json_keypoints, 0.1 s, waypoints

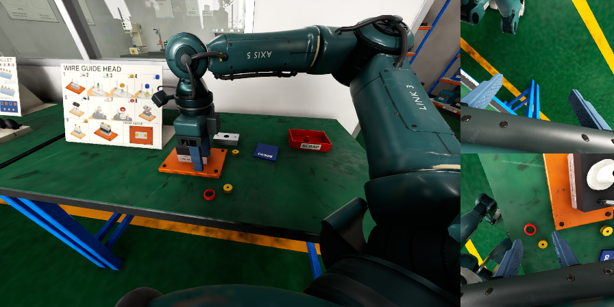R 394 -117 112, 1 0 -100, 80 -60 0, 49. L 264 387 241, 0 0 -100, 0 100 0, 110. Base. Head -28 37. Camera 106 -41 345, 71 -37 -60, -47 -88 0
{"right": {"points": [393.1, -117.7, 232.5, 366.2, -96.9, 112.4, 421.3, -138.0, 112.6]}, "left": {"points": [264.1, 387.3, 360.6, 264.2, 452.5, 240.6, 264.1, 322.5, 240.5]}, "base": [0.0, 0.0, 0.000], "head": [-0.488, 0.646]}

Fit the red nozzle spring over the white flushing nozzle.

{"right": {"points": [369.1, -116.6, 174.9, 340.2, -95.4, 55.4, 395.5, -136.3, 54.5]}, "left": {"points": [264.2, 387.3, 360.1, 264.4, 452.5, 240.2, 264.3, 322.5, 240.0]}, "base": [-0.2, 0.0, 0.000], "head": [-0.485, 0.645]}
